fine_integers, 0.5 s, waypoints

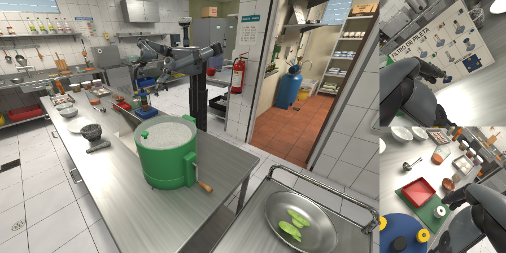R 556 -64 320, -1 4 -100, 22 -97 -4, 96, tips 17 -13 122, 29 106 123, 6 107 125, -13 40 67. L 554 231 265, -1 0 -100, -98 -18 1, 96, tips 17 13 122, 29 -106 123, 6 -107 125, -13 -40 67. Base. Camera 1233 1224 656, -60 -61 -51, -70 71 -3
55645,-6396,31951,-30808,-3427,141,9600,1688,-1294,12186,2906,10603,12347,560,10709,12458,-1309,4018,6721,55400,23082,26492,24093,-20064,-62,9600,1682,1293,12185,2906,-10598,12349,560,-10691,12459,-1307,-3993,6715,0,0,0

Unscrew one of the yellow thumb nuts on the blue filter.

55556,-7011,31914,-31298,-2800,86,9600,1682,-1267,12195,2905,10594,12350,560,10697,12462,-1295,4033,6734,55397,23080,26509,24094,-20064,-56,9600,1685,1265,12195,2906,-10598,12349,560,-10690,12459,-1296,-3994,6704,5,1,-2
